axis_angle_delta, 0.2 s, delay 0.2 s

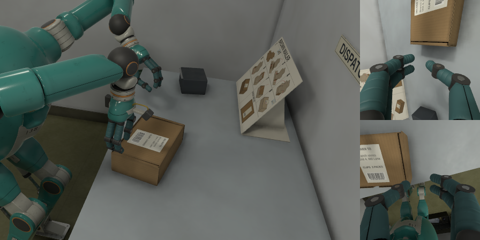R 506 -159 972, 0 2 -100, -11 -99 -1, 36, tips 0 -27 146, 12 26 147, -12 26 146. L 494 159 974, 64 -28 -72, -73 8 -68, 20, tips 0 19 145, 12 -18 146, -12 -18 147. Base. Camera 746 -787 1537, -12 81 -58, 97 23 12

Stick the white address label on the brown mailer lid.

right position: 0.0 -1.1 0.3; rotation: -0.93 0.33 0.16 0.3; gripper: 3.7; thumb: 0.0 0.0 0.0; index: 0.0 0.0 0.0; middle: 0.0 0.0 0.1
left position: 0.0 0.0 0.0; gripper: 2.1; thumb: 0.0 0.1 0.0; index: 0.0 0.0 0.0; middle: 0.0 0.0 0.0
base: 0.0 0.0 0.0
